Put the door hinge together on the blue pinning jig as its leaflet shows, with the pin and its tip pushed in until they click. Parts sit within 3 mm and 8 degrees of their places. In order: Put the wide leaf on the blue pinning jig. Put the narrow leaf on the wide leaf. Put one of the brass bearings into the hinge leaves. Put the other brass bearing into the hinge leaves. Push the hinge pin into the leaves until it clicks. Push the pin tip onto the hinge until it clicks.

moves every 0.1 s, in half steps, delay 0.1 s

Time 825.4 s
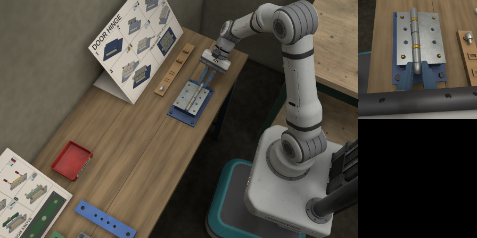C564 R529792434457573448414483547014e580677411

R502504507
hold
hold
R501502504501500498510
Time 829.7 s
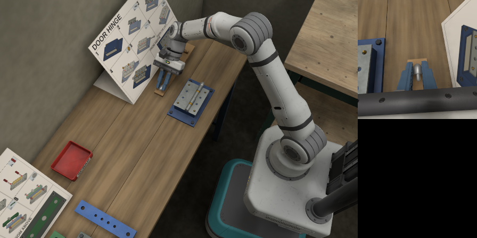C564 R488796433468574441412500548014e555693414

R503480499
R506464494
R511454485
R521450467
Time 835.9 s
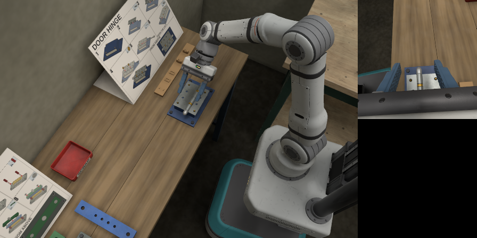C564 R513766406467573440412499547059e581666387

hold
hold
hold
hold
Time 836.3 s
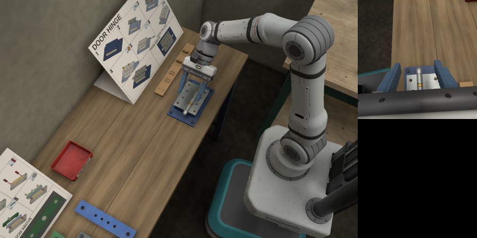C564 R513767406467573440412499547059e581666387

done
